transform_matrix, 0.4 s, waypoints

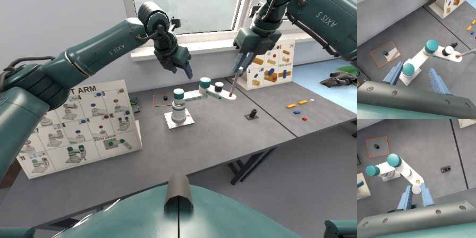R 558 -221 310, 26 6 -96, 23 -97 1, 23. L 587 -13 279, 45 -35 -82, -61 -79 0, 67. Base. Head 0 45. Camera 111 0 498, 71 0 -71, 0 -100 0
right matrix: 0.938 0.229 0.261 0.558 0.222 -0.973 0.056 -0.221 0.267 0.005 -0.964 0.310; gripper: 0.023
left matrix: 0.646 -0.614 0.453 0.587 -0.501 -0.790 -0.354 -0.013 0.575 0.002 -0.818 0.279; gripper: 0.067
base: 0.000 0.000 0.000
head: 0.001 0.787

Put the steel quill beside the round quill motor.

right matrix: 0.938 0.229 0.261 0.558 0.222 -0.973 0.056 -0.221 0.267 0.005 -0.964 0.303; gripper: 0.013
